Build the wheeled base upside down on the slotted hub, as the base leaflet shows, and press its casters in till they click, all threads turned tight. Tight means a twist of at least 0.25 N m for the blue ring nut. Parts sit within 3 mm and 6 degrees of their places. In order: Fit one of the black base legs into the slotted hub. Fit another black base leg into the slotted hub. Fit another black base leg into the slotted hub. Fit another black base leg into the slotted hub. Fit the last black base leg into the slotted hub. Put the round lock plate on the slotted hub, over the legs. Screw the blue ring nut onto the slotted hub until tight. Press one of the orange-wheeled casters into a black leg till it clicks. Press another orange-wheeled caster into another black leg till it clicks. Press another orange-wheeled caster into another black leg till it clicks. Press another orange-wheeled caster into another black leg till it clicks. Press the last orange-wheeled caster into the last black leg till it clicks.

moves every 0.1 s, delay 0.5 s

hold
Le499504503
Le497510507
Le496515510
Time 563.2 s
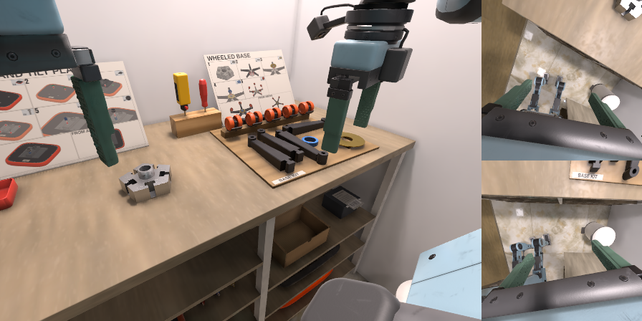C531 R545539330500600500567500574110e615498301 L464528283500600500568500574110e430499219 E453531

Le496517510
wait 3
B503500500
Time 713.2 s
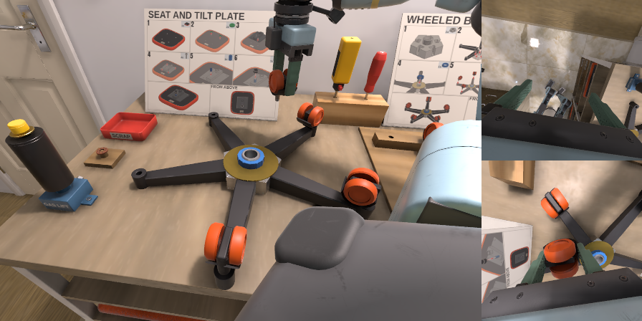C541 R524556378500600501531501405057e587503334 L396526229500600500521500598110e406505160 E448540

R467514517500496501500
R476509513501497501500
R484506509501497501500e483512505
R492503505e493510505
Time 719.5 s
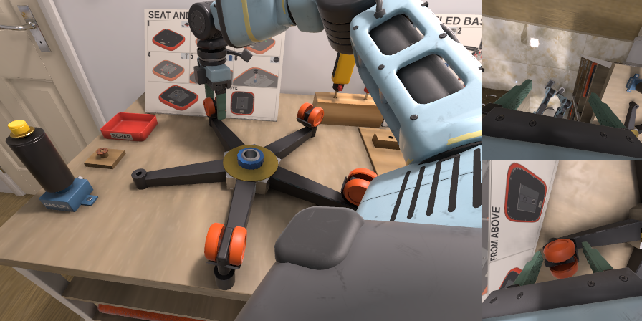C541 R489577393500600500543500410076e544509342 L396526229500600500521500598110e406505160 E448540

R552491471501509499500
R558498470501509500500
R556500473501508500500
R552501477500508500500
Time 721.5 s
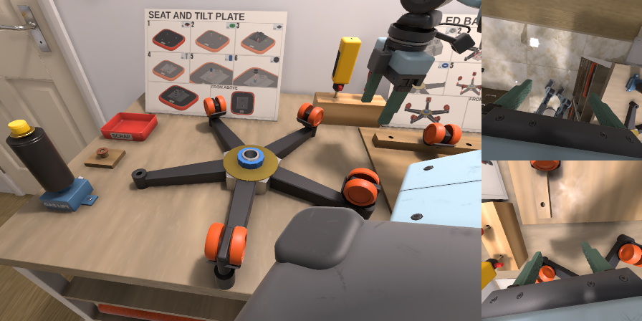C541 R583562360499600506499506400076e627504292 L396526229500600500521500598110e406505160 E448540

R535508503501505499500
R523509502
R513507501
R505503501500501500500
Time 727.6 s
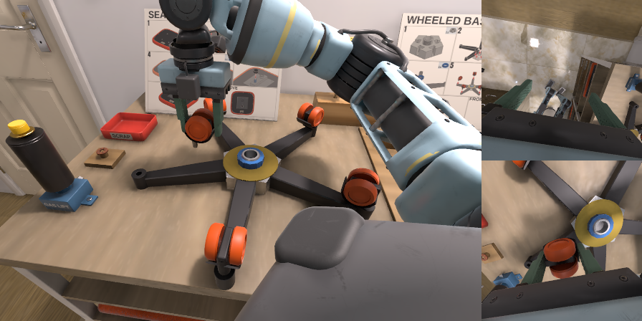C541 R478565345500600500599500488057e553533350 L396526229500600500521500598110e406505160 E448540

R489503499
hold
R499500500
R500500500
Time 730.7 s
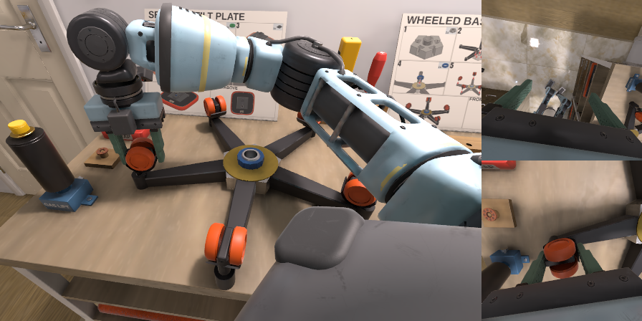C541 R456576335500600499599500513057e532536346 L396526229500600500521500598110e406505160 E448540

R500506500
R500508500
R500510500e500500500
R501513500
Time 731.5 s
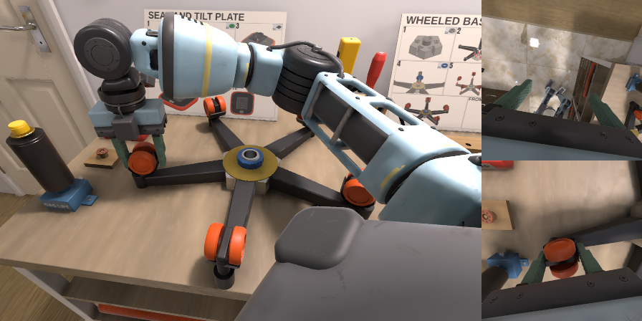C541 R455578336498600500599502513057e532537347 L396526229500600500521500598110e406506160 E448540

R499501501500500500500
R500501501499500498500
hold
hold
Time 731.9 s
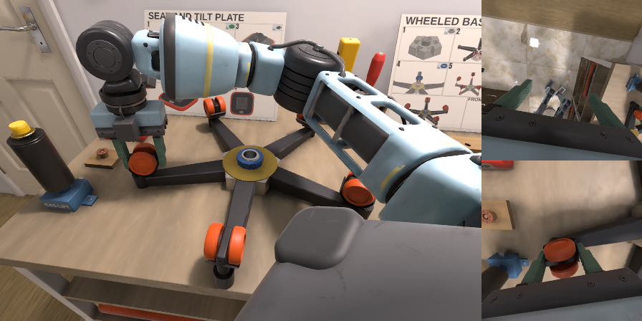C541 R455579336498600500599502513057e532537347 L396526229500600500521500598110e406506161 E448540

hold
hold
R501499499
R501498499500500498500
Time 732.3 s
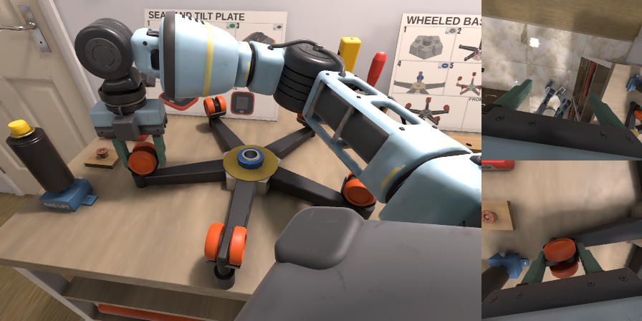C541 R456578336498600500599502512057e533537346 L396526229500600500521500598110e406505160 E448540

R501497499
hold
hold
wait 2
R500499500500500500500
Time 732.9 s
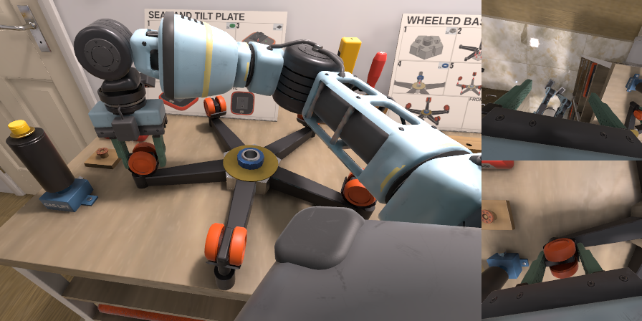C541 R456578336498600500599502513057e532537346 L396526229500600500521500598110e406505160 E448540

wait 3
R500500500500500500540
R500500500500500500540
R500500500500500500540
R500500500500500499532
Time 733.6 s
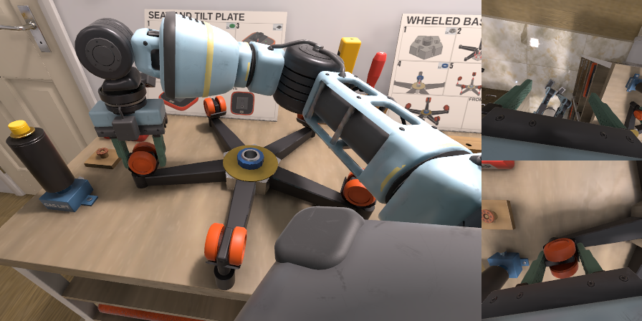C541 R456578336498600500599502513057e533537347 L396526229500600500521500598110e406506160 E448540

hold
R500501499500500500500
R501497500500500500500
R501487500500500498500
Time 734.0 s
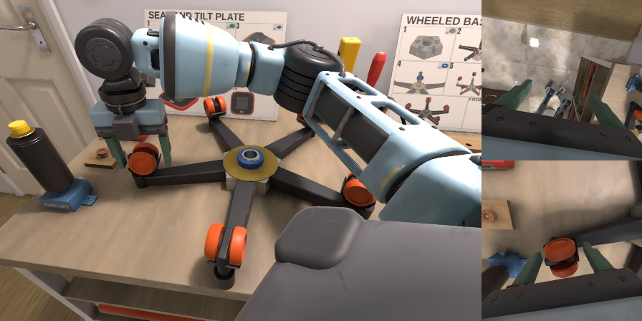C541 R456578336498600500599502513093e533537347 L396526229500600500521500598110e406506160 E448540

R501474499499499498500
R503463497500498500500e498479497 Le500500500
R509456492500495501500e507468497
R519455483500488500500e515463497
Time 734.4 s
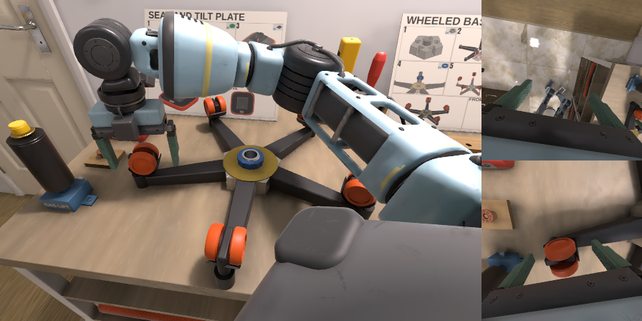C541 R456578336499600500599501513110e532537346 L396526229500600500521500598110e406506160 E448540

R527458474500482500500e518470498
R533463468500479500500e519482500
R535467468500479500500e518486500
R533470470500480500500
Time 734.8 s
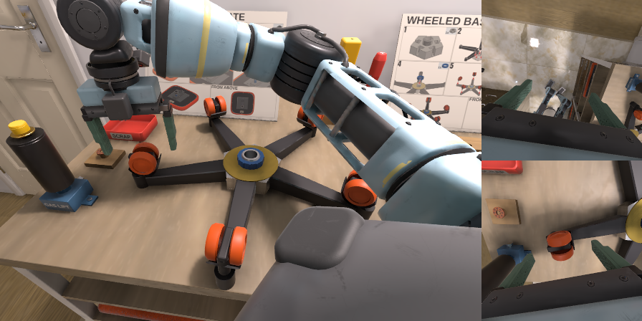C541 R458563334500600500599500516110e532528345 L396526229500600500521500598110e406506160 E448540

R528474473500482500500
R523479477500484500500
R518484482499488499500
R513489488499492499500
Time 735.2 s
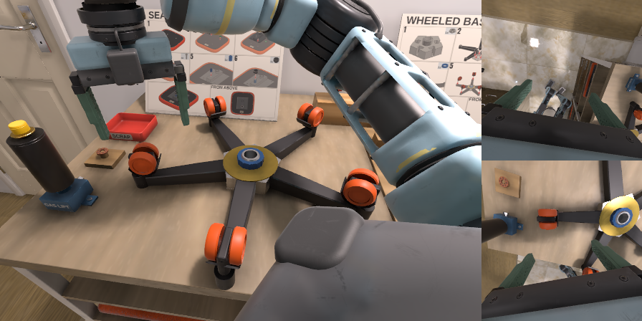C541 R471547322500600500590500544110e541518345 L396526229500600500521500598110e406506160 E448540

R508493493500495500500
R504496497
hold
hold
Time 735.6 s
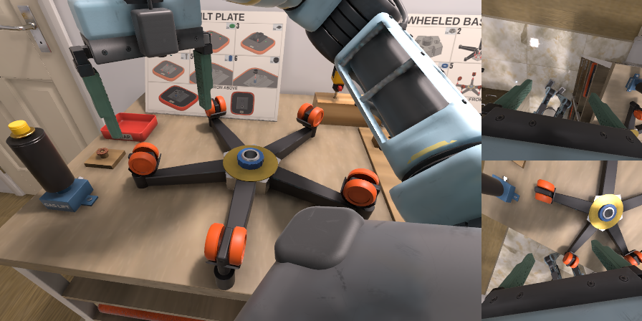C541 R481538313500600500578500563110e544515345 L396526229500600500521500598110e406506160 E448540

hold
hold
hold
hold
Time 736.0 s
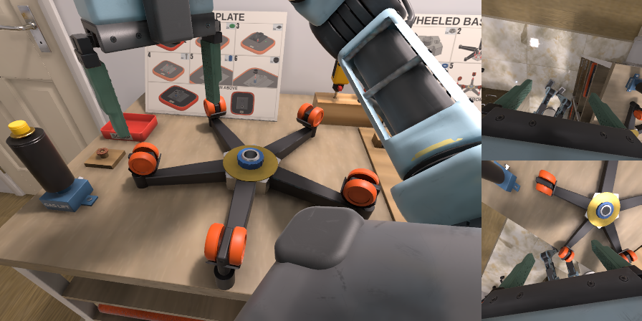C541 R483535311500600500575500567110e545514344 L396526229500600500521500598110e406506160 E448540

hold
hold
hold
hold
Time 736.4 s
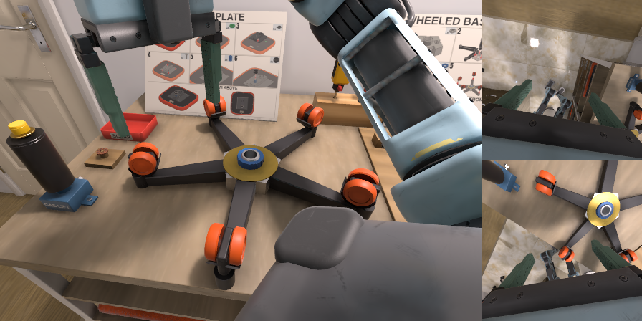C541 R483536311500600500575500566110e545514344 L396526229500600500521500598110e406506160 E448540

hold
hold
hold
hold
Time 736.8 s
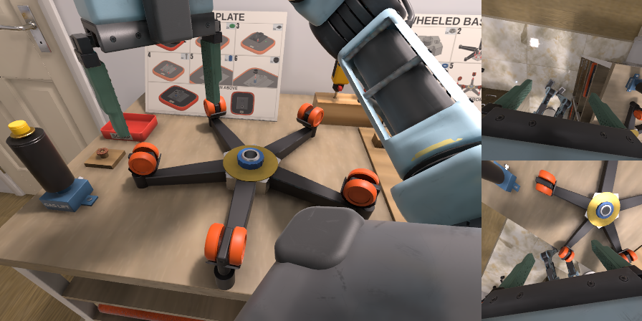C541 R483536311500600500575500566110e545514344 L396526229500600500521500598110e406506160 E448540

done
